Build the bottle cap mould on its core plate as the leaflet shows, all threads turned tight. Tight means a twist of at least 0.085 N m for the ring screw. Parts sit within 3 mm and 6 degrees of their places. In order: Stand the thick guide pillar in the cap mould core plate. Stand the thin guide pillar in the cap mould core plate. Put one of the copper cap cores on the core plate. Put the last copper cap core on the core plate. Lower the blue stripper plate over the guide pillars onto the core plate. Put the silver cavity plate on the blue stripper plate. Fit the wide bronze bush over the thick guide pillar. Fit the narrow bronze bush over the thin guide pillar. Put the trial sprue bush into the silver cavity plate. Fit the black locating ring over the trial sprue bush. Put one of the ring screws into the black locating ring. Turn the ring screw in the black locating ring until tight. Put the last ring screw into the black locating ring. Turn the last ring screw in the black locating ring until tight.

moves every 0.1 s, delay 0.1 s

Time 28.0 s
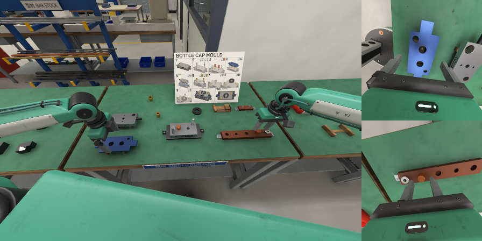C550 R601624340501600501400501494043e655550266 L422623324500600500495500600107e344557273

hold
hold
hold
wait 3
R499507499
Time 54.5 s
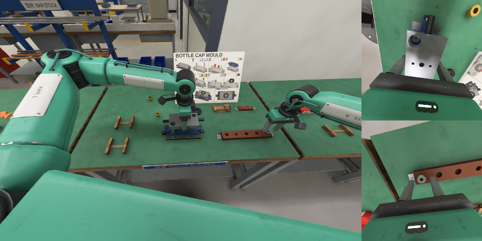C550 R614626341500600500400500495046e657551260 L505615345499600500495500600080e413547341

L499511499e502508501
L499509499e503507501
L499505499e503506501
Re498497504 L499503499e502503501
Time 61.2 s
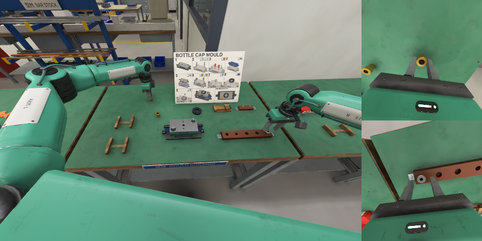C550 R614626341500600500400500495046e657551260 L450631410500600500493500600028e396558335

L512477477
L522480462
L526482454e490488494
L527485453
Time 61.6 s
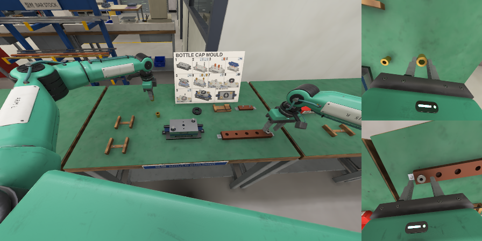C550 R614626341500600500400500495046e657551260 L457622399500600501493499600028e392554333

L526486453
L527486453
L527485453e501492500
L527486453e505490502
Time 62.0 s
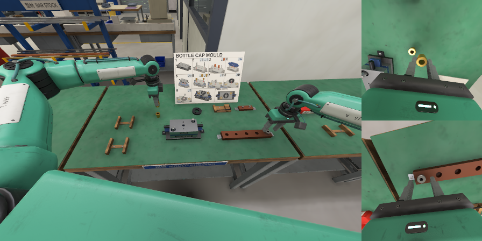C550 R614626341500600500400500495046e657551260 L468617379500600501493499600028e389551331

L527486452
L527486453
L527486453
L527487454
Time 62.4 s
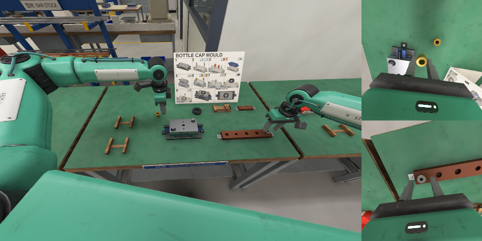C550 R614626341500600500400500495046e657551260 L480611360500600501493499600028e391547332

L526489455e517490508
L523492459499499500500
L517498469
L510504481
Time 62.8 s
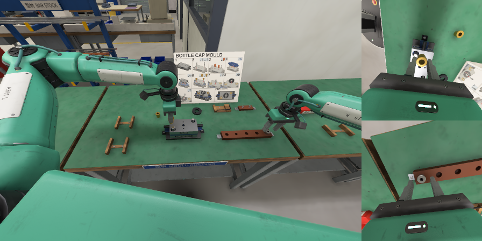C550 R614626341500600500400500495046e657551261 L491607342499600500493500600028e398543336

L504504491500500499500
hold
hold
hold
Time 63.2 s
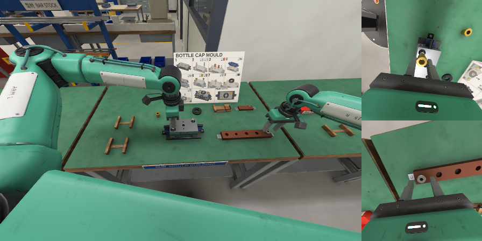C550 R614626341500600500400500495046e657551260 L493608338500600500493500600028e400543337

hold
hold
hold
L498499500
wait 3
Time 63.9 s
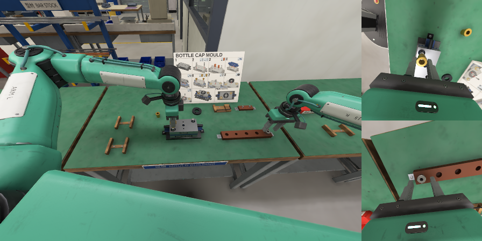C550 R614626341500600500400500495046e657551260 L493608339500600500493500600028e400543337

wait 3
L498504498500501500500
L497508497
L497508498
L498508499
L499509499
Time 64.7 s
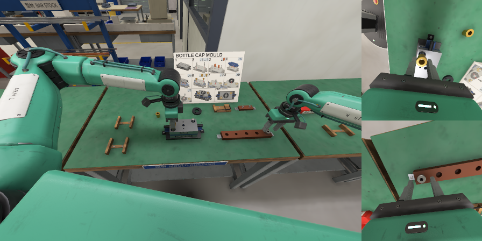C550 R614626341500600500400500495046e657551260 L492611338500600500493500600028e400545337

L499511499
L499510499
L499507499500503500500
L499505499500517500500
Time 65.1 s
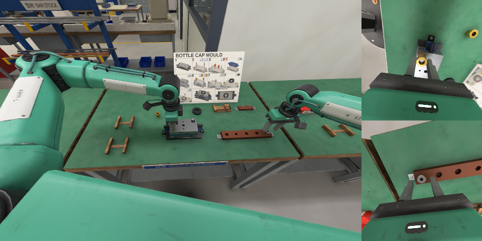C550 R614626341500600500400500495046e657551260 L492616338500600500493500600028e400548337

L499504499500532500500e503502501
L499504499500539500500e503501501
L499503499500540500500e503502501
L499504499500540500500
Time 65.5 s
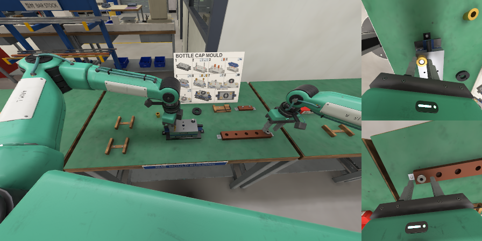C550 R614627341500600500400500495046e657551260 L492619338500600500532500595028e400549337

L499505499500540500500
L499506499500541500500
L499507499499541500500e503503501
L499509499499541500500e503502501
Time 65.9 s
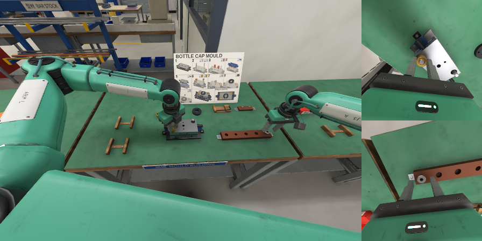C550 R614627341500600500400500495046e657551261 L492620339500600501579500561028e400551338

L499509499500541500500e503503501
L499505499500541500500e500502500
L499502499500540500500
L499502499500540500500
